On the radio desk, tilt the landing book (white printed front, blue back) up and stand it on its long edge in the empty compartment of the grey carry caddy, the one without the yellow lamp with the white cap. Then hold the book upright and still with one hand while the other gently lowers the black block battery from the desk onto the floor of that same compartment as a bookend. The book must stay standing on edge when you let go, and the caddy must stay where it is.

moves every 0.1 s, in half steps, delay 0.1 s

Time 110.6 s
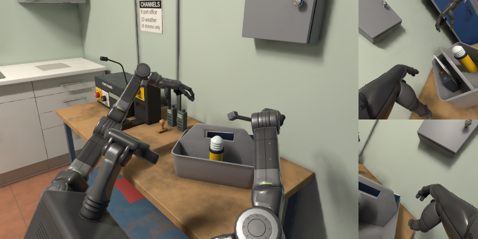C523 R576604468519585550540447575060t515509624i524584625m506584625r490540566l479539559e542613357 L501605546542591505410541513096t515512623i524396625m506394625r490460566l478461559e425620503

hold
hold
hold
hold
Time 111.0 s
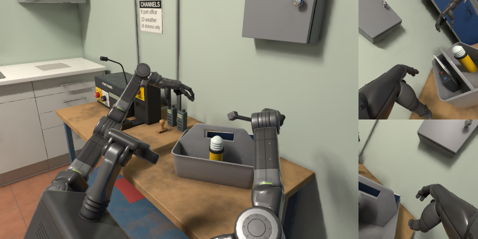C523 R576604468519585550540447575060t515509624i524584625m506584625r490540566l479539559e542613357 L501605546542591505410541513096t515512623i524396625m506394625r490460566l478461559e425620503

hold
hold
hold
hold
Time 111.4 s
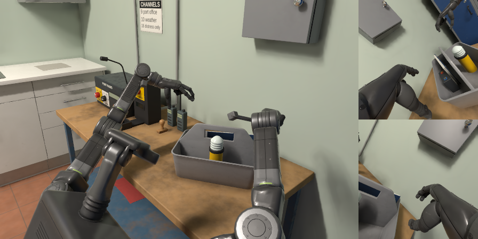C523 R576604468519585550540447575060t515509624i524584625m506584625r490540566l479539559e542613357 L501605546542591505410541513096t515512623i524396625m506394625r490460566l478461559e425620503

done
